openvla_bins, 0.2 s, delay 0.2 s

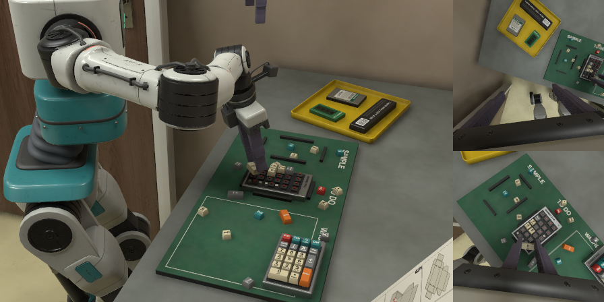R 68 21 1293, 22 76 60, 43 48 -77, 33. L 73 -367 1492, -1 85 53, 15 53 -84, 128. Base. Camera 1580, 1 -85 -53

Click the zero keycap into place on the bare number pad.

131 124 134 127 172 153 50 128 128 128 128 128 128 255 128 128 128
